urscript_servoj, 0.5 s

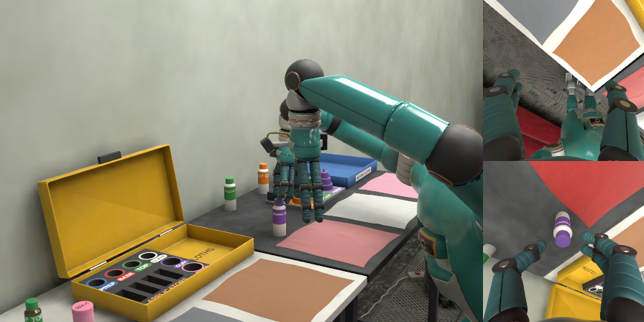R joints 122 89 -61 117 -76 97 142, 480 -251 119, 18 3 -98, -12 99 1, 53, tips 0 -36 146, 12 35 146, -12 35 147. L joints 159 72 -93 86 -58 107 -40, 502 208 247, 0 0 -100, 0 -100 0, 126, tips 0 75 145, 12 -74 147, -12 -74 147. Torso joints 305. Base. Camera 708 1255 597, -8 -97 -24, -100 9 -3
servoj([2.1297, 1.5496, -1.0723, 2.0430, -1.3205, 1.6862, 2.4845]) # right
rq_move(147) # right
set_thumb([0.000, -0.036, 0.146]) # right
set_index([0.012, 0.035, 0.146]) # right
set_middle([-0.012, 0.035, 0.147]) # right
servoj([2.7693, 1.2483, -1.6195, 1.5076, -1.0085, 1.8744, -0.6922]) # left
rq_move(0) # left
set_thumb([0.000, 0.075, 0.145]) # left
set_index([0.012, -0.074, 0.147]) # left
set_middle([-0.012, -0.074, 0.147]) # left
set_torso([0.305])
set_base([0.000, 0.000, 0.0000])

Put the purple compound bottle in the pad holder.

servoj([2.0786, 1.5753, -1.1426, 2.1096, -1.3796, 1.5777, 2.4974]) # right
rq_move(146) # right
set_thumb([0.000, -0.035, 0.146]) # right
set_index([0.012, 0.035, 0.147]) # right
servoj([2.7708, 1.2475, -1.6190, 1.5058, -1.0083, 1.8762, -0.6923]) # left
